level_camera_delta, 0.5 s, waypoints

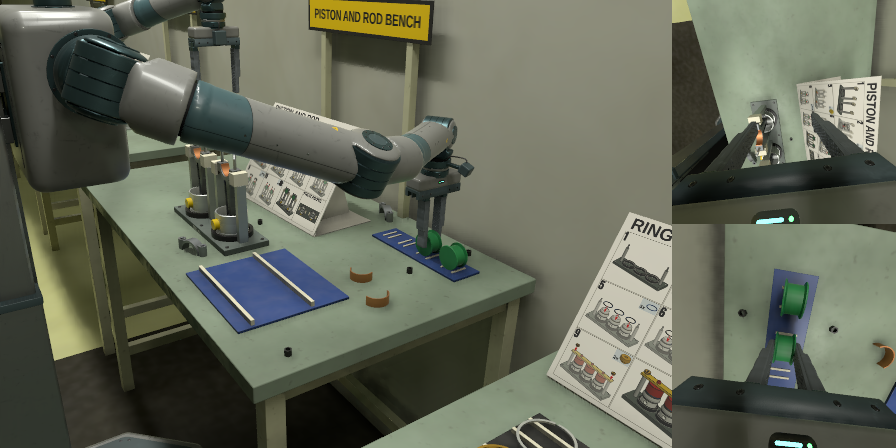R 228 560 1269, 0 100 0, -83 0 -56, 33. L -324 275 1632, 0 100 0, 82 0 58, 100. Base. Camera 604, 0 38 92, 100 -1 0

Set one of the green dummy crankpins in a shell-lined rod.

R476443503500500500490 B500500500
